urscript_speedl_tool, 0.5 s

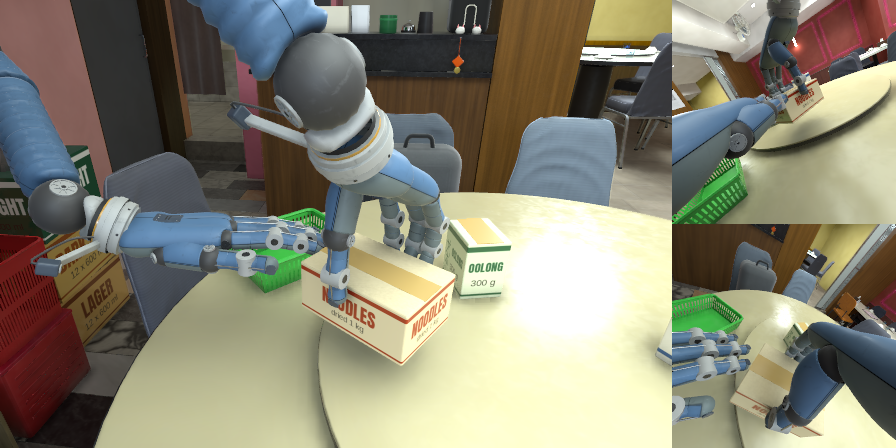R 49 331 522, -4 100 3, 66 1 75, 122, tips 26 5 198, 36 154 201, 7 153 199, -22 153 194. L -152 435 566, 46 88 -4, -87 45 -19, 46, tips 92 -165 119, 47 -230 150, 8 -245 162, -31 -231 155. Camera 515, 0 44 90, 100 0 0

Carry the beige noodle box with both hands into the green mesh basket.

speedl(in_tool([0.127, 0.052, 0.003, 0.02, 0.00, -0.59]), a=5) # right
rq_move(77) # right
set_thumb([0.000, 0.000, 0.000]) # right
set_index([0.000, 0.000, 0.000]) # right
set_middle([0.000, 0.000, 0.000]) # right
set_ring([0.000, 0.000, 0.000]) # right
speedl(in_tool([-0.035, 0.060, -0.038, 0.03, -0.17, -0.35]), a=5) # left
rq_move(179) # left
set_thumb([0.000, 0.000, 0.000]) # left
set_index([-0.001, 0.003, 0.008]) # left
set_middle([0.000, 0.000, 0.000]) # left
set_ring([0.000, 0.000, 0.000]) # left
